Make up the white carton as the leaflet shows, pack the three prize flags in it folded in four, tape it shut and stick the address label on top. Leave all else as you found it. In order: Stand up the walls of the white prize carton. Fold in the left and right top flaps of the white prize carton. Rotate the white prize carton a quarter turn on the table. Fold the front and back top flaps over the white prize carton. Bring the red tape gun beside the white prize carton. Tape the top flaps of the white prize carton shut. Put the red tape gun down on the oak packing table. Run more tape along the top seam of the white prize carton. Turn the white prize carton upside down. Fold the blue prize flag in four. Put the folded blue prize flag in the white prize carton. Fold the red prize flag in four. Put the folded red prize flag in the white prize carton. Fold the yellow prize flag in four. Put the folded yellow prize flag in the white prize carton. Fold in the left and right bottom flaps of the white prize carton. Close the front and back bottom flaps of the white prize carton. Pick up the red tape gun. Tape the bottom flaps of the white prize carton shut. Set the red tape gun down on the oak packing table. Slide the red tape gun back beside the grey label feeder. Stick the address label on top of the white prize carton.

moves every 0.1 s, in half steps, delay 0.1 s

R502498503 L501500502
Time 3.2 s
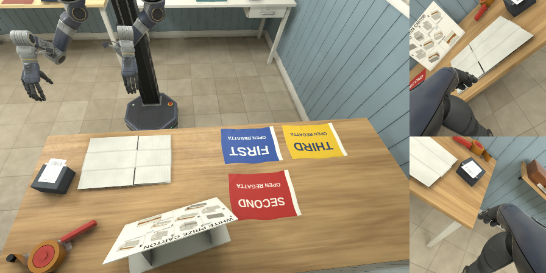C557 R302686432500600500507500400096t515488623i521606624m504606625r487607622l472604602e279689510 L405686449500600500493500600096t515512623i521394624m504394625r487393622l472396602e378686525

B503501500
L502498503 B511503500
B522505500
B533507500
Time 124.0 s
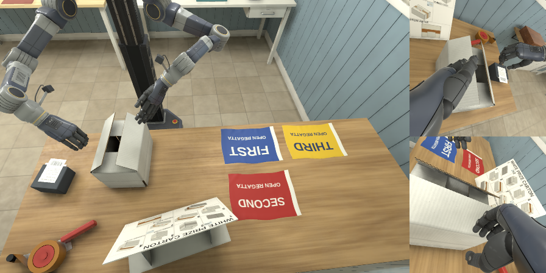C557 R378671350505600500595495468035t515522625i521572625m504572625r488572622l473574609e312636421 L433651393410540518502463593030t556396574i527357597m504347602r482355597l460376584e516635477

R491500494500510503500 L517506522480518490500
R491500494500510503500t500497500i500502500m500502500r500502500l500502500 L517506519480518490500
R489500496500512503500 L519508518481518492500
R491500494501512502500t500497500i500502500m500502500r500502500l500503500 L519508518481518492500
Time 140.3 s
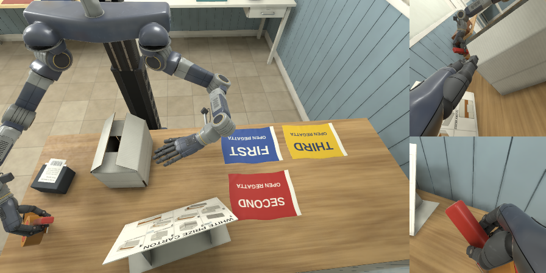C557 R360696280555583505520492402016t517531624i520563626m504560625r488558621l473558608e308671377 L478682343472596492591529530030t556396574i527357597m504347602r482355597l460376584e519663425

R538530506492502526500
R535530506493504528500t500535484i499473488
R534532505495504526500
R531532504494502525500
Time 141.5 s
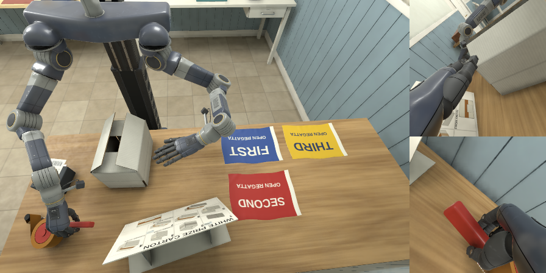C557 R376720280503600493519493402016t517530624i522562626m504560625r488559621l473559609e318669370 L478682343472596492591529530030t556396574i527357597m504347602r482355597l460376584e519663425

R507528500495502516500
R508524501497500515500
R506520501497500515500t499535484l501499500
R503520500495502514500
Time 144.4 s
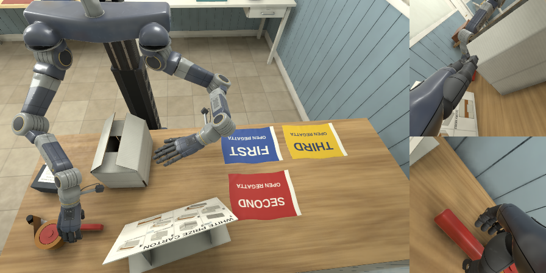C557 R378723279480597489518492402062t515509624i521585625m504585625r487585622l473585610e327668365 L478682343472596492591529530030t556396574i527357597m504347602r482355597l460376584e519663425

R486468495506516485500
R482472493507520482500l500501500
R481472492508520481500
R481472492508518481500
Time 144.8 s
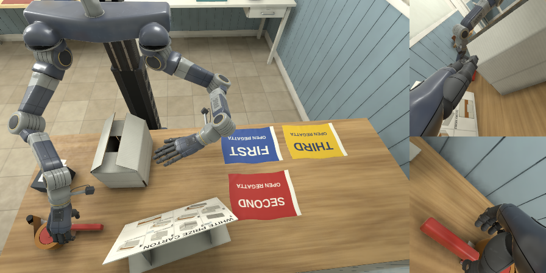C557 R376716277492600496503496400062t515508624i521585625m504585625r487586622l473588609e325665365 L478682343472596492591529530030t556396574i527357597m504347602r482355597l460376584e519663425

R482476493507518482500
R489486496
R496494501500504497500
hold
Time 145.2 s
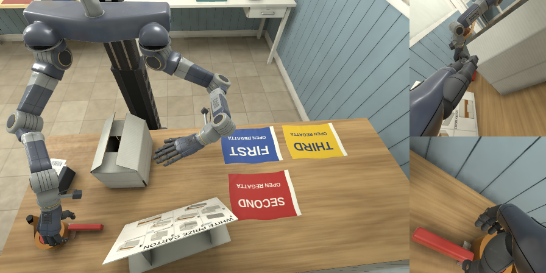C557 R374713276500600500495500400062t515508624i521585625m504585625r487586622l473588609e324664364 L478682343472596492591529530030t556396574i527357597m504347602r482355597l460376584e519663425

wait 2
Rt500495501i500508499m500503500r500501500
Rt499480499i500523495m500515498r500509499l500504499
Rt499468492i500534488m500529492r500519497l499512495
Rt501467485i499532485m500537485r500531491l497527484
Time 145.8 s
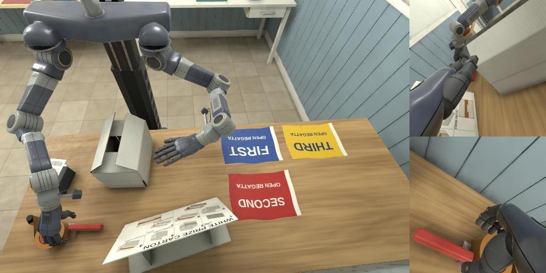C557 R374713276500600500494500400078t514500625i521595624m504591625r487588621l473589609e324665364 L478682343472596492591529530030t556396574i527357597m504347602r482355597l460376584e519663425

Rt500475484i500522487m500525488r501531488l498528480
Rt500487489m500514492r500525486l498525479
Rt500495495m500507496
Rt501499498m500504497l499506493
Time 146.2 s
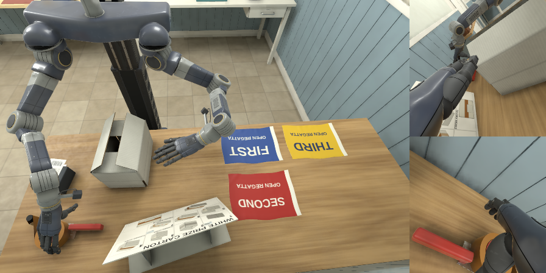C557 R374713276500600500494500400096t514465608i521628608m504626611r488625609l471619591e324665364 L478682343472596492591529530030t556396574i527357597m504347602r482355597l460376584e519663425

R496498501l499502497
R478500497500498500500
R458502494500496500500
R450504493500496500500
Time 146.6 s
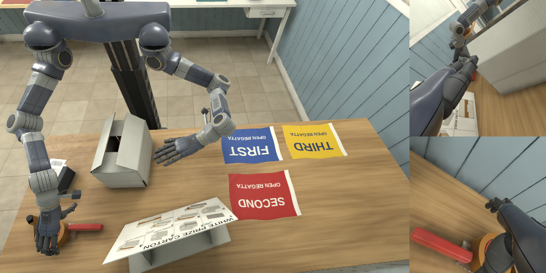C557 R372713276500600500495500400096t515464606i521629607m504630608r487631604l469625583e323665365 L478682343472596492591529530030t556396574i527357597m504347602r482355597l460376584e519663425

R450502490500496500500e478496507
R451502492500494500500l500500501e479494506
R451502492e480496507
R451504492500496500500
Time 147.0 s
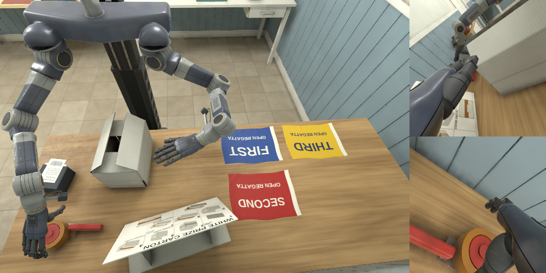C557 R361714274500600500499500400096t515464606i521629607m504630608r487631604l469625583e318664367 L478682343472596492591529530030t556396574i527357597m504347602r482355597l460376584e519663425

R456502491
R472500496499498498500
R491500502
hold
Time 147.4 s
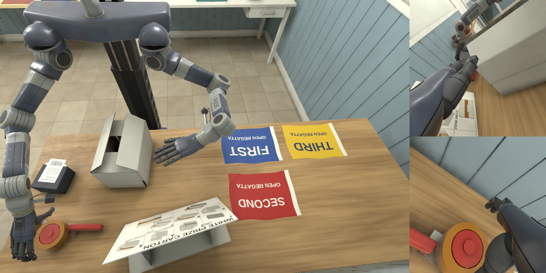C557 R352714272500600500501500400096t515464606i521629607m504630608r487631604l469625584e315664368 L478682343472596492591529530030t556396574i527357597m504347602r482355597l460376584e519663425

hold
hold
hold
R498518501
R498536501t500503503i500497503m500497503r500496504l501497503
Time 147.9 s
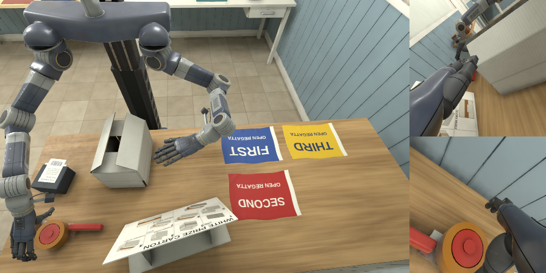C557 R352715272500600499501499400096t515464606i521629607m504630608r487631604l469625584e315665369 L478682343472596492591529530030t556396574i527357597m504347602r482355597l460376584e519663425

R498542501t500505504i499497502m500498501
R498542501t500502502i500497502m500498502r500497502l501499502
R500542500500500500500t500503503i500495504m500496504r500495504l501499502
R500538500i500497503r500496503
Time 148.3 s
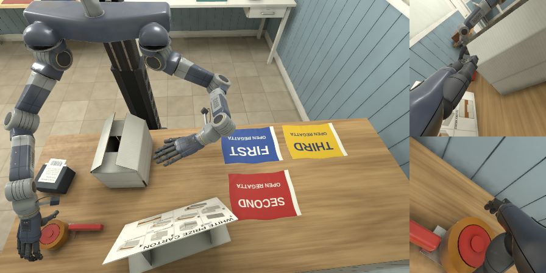C557 R352724272500600500501500400096t515467609i521626609m504628610r487627608l470622586e317668369 L478682343472596492591529530030t556396574i527357597m504347602r482355597l460376584e519663425

R500522503t500503503i500497503m500496504l501497504
R500506503t500504502i500499500m500499500r500496503l501495505
Ri500499500
Rt500505503i500498501m500499500r500496503l501496504
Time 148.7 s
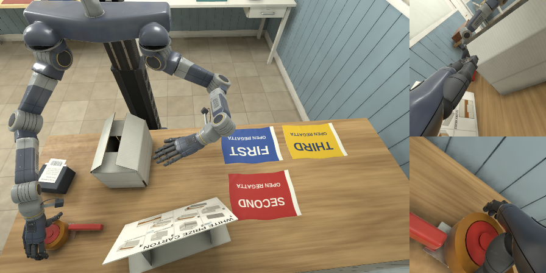C557 R352729272500600500501500400096t515468611i521623613m504624614r487623611l471619590e319669369 L478682343472596492591529530030t556396574i527357597m504347602r482355597l460376584e519663425

hold
hold
hold
hold
Rm500499500
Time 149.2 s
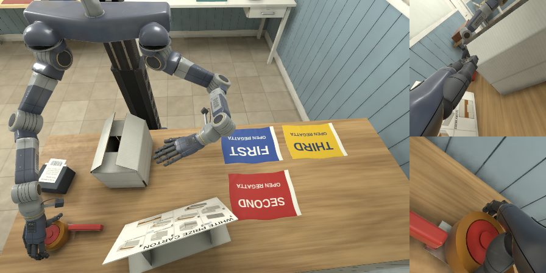C557 R353729272500600500501500400096t515472613i521621614m504622614r487619614l472615594e319669369 L478682343472596492591529530030t556396574i527357597m504347602r482355597l460376584e519663425

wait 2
Rt500502502i500499501m500500501
Rt501503502i500498502m500498502r500498502l500499501
Rt500504502i500497502m500497502l500498502
Ri500497502m500497502r500497502l500497502
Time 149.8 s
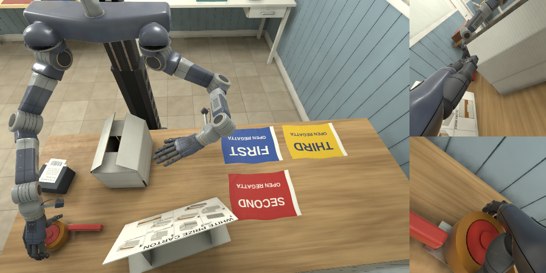C557 R352729271500600500501500400096t515475616i521619615m504621616r488618615l472614595e319670369 L478682343472596492591529530030t556396574i527357597m504347602r482355597l460376584e519663425

Rt500503502i500497502m500498502r500497502l500498502
Rt500503501m500498501
Rt500503501i500498501m500498501r500498501l500499501
Rt501503501i500498501m500498501r500498501l500498502
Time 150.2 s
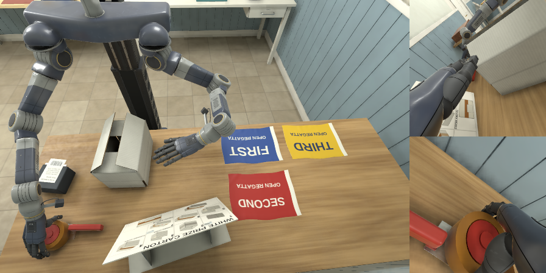C557 R352729272500600500501500400096t515479617i521616617m504618617r488614618l472612597e319670370 L478682343472596492591529530030t556396574i527357597m504347602r482355597l460376584e519663425

Rt500503501i500498501m500498501r500498501
Rt500504502i500497502m500498502r500498501l500498501
Rt500505502i500497502m500497502r500498501l500498501
Rt500503502
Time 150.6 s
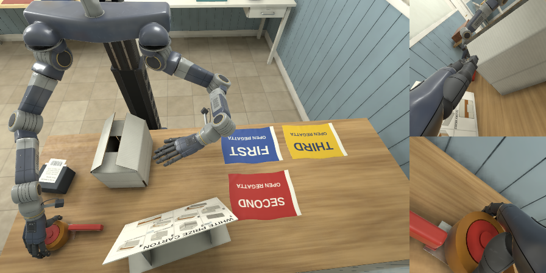C557 R352729271500600500501500400096t515482619i521613619m504615619r488612619l472609599e319670369 L478682343472596492591529530030t556396574i527357597m504347602r482355597l460376584e519663425

Rm500498501r500498501l500499501
Ri500499501r500498501l500498501
Rt501502501i500498501m500498501r500498501l500498502
Rt501503501r500498501 L498498501
Ri500497502m500498502r500498501l500499501
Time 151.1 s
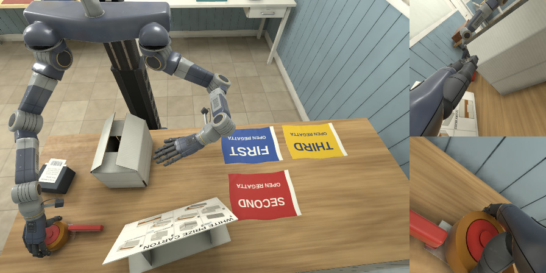C557 R352729272500600500501500400096t515484620i521612620m504612621r488609620l472607600e319670370 L478682343472596492591529530030t556396574i527357597m504347602r482355597l460376584e519663425

Rm500499501l500498501
Ri500496502
Rt500501500
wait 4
R500494503
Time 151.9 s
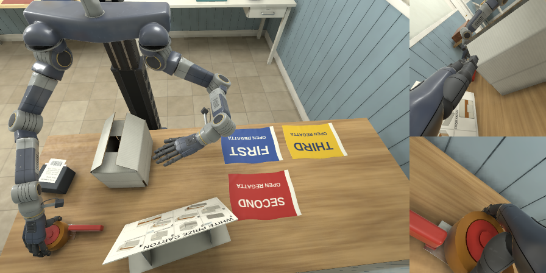C557 R352729271500600499501499400096t515485620i521612621m504611622r488607621l472605602e319670370 L478682343472596492591529530030t556396574i527357597m504347602r482355597l460376584e519663425

R500488503
R498484501t500502501m500499500
R497482502r500499501
R498482504t500503502i500498501m500499501
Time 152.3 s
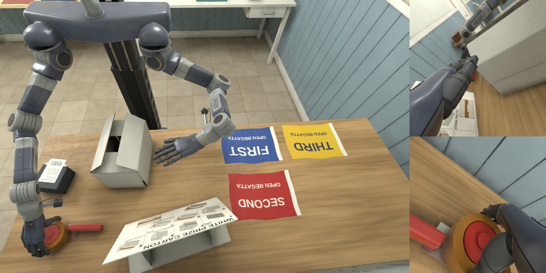C557 R352727271500600500501500400096t515486621i521609622m504610622r488607621l472605602e318669369 L478682343472596492591529530030t556396574i527357597m504347602r482355597l460376584e519663425

R500484503t500504501i500497501m500499501l500499501e495488494
R498486501t500506502i500497501m500498501r500499500
R498486501t500507502i500496502m500497501r500498500
R498488501t500507502i500496502
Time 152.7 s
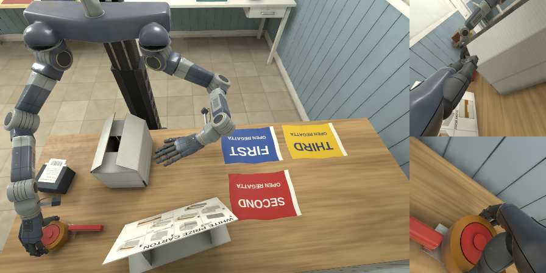C557 R352723272500600500501500400096t515489622i521607623m504608623r488605622l472604602e317667369 L478682343472596492591529530030t556396574i527357597m504347602r482355597l460376584e519663425

Rt500508502i500494502m500497501l500499501
Rt500510502i500492502m500496501r500499500
Rt500511502l500499501
Rt500513502i500492502m500496501
Rt501514503i499491503
Rt501515503m500495501
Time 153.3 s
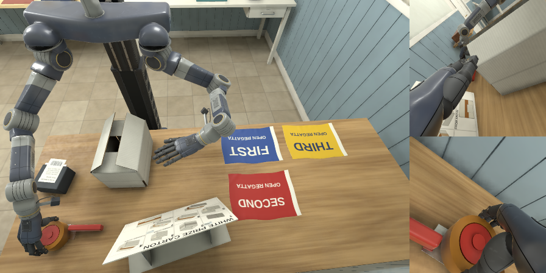C557 R352723271500600500501500400096t515490623i521606623m504607624r488604622l472602604e317667369 L478682343472596492591529530030t556396574i527357597m504347602r482355597l460376584e519663425

Rt501516503i499489503r499499500
R500498503t500517502i500488503m500494501
R500504503t500519502r500499500
R500510503500498500500t500520503i500487503m500494501
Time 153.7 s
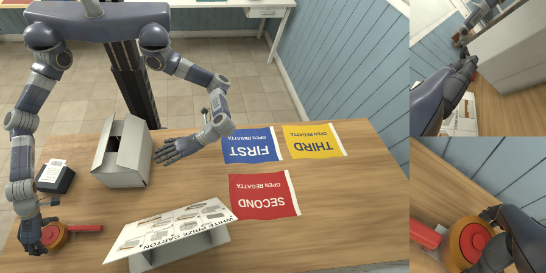C557 R352723271500600499501499400096t515490623i521606624m504606624r487603622l472601604e317667369 L478682343472596492591529530030t556396574i527357597m504347602r482355597l460376584e519663425

R500510507500490500500t501522503m500494501
R501508512503480500500t501530505i499480505m500487502r500494500l500496502
R501510514503476500500
R501510514500476500500t498532504i500478505m501486501r500497501
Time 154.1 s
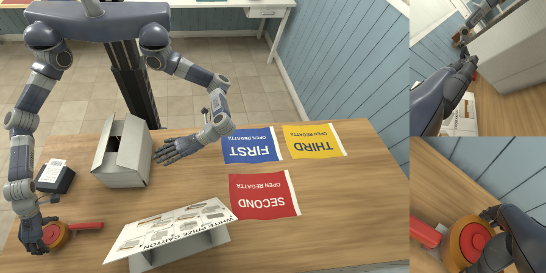C557 R353723272500600499511499401096t517490624i520606624m504606625r487601622l473598605e316668370 L478682343472596492591529530030t556396574i527357597m504347602r482355597l460376584e519663425

R501512517500474500500t496535504m501488501r501497501
R501512517501474502500t494536503
R501512517501474502500t494538503i501478504r501498500
R501512517500474500500
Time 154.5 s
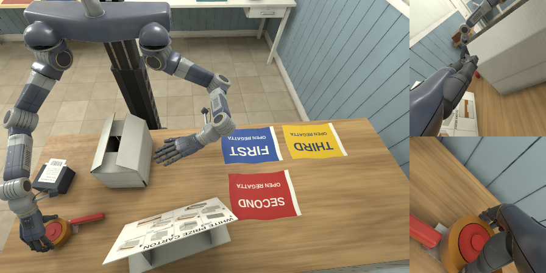C557 R354723275500600500529500404096t517489624i520605624m503605625r487600622l473596607e314668371 L478682343472596492591529530030t556396574i527357597m504347602r482355597l460376584e519663425

R499512518502474499500t495540503i501477505m501487501
R499512518502472499500
R502512519500472500500t495542503i500475505m501486501r501496501
R503514520500474500500t497543502
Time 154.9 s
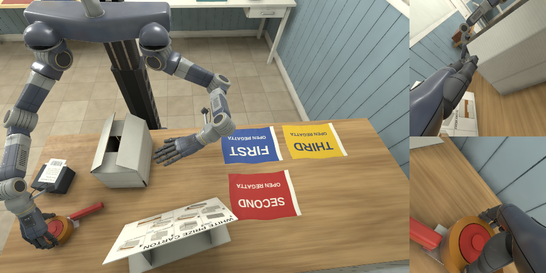C557 R354723277500600500546500411096t515490624i521606624m504605625r487601622l473596607e313669372 L478682343472596492591529530030t556396574i527357597m504347602r482355597l460376584e519663425

R502514519500474500500t498544502i500474504m501485500
R500514520500474500500
R503514520502474499500t499545502e500498500
R502512519502474499500
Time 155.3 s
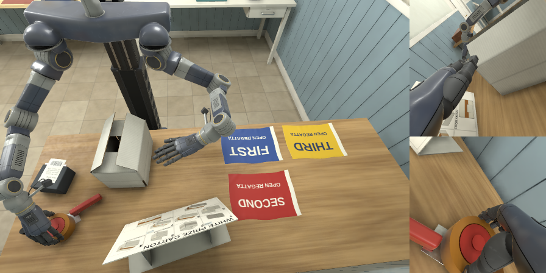C557 R355723280500600499561499421096t514489623i520605624m504605625r488601622l473596607e313669373 L478682343472596492591529530030t556396574i527357597m504347602r482355597l460376584e519663425

R503512520500472500500
R506512521500472500500
R509512521500474500500
R511512522502474499500
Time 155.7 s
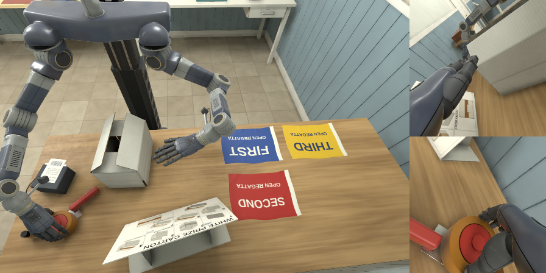C557 R356723283499600499575500434096t514489623i521605624m504605625r488601622l473596607e313668372 L478682343472596492591529530030t556396574i527357597m504347602r482355597l460376584e519663425

R511512522502472499500
R511512522502472499500
R510512523502474499500t501545503r500495501
R513512523500474500500
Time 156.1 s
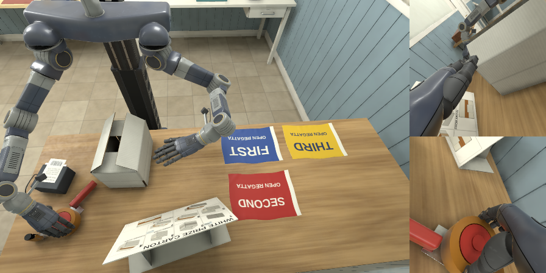C557 R359723286500600500586500449096t513489623i521605624m504605625r488601622l473596607e315668371 L478682343472596492591529530030t556396574i527357597m504347602r482355597l460376584e519663425

R513512523500474500500
R511512524502474499500
R512512526502474499500
R516512528502474499500t502546503i500476504
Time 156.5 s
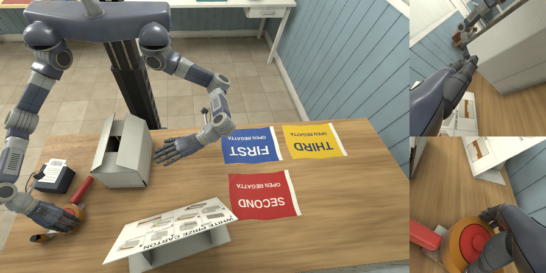C557 R361723289500600499594500466096t513489623i521604624m504604625r487600622l473596607e316667370 L478682343472596492591529530030t556396574i527357597m504347602r482355597l460376584e519663425

R515512529502474499500
R516512531502474499500t504545503i500477504
R516512531502474499500
R517512532502474499500
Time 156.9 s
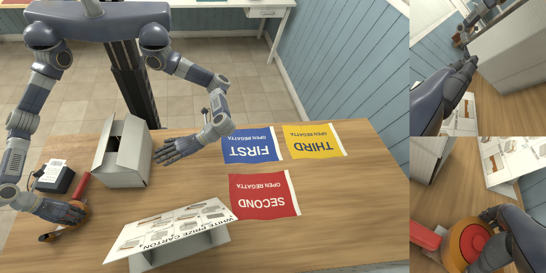C557 R365723294500600499599500484096t513489623i521604624m504604625r487600622l473596607e318667369 L478682343472596492591529530030t556396574i527357597m504347602r482355597l460376584e519663425

R515512533502474499500e505500496
R515512536502476499500
R513512540502482499500
R513512543503486500500
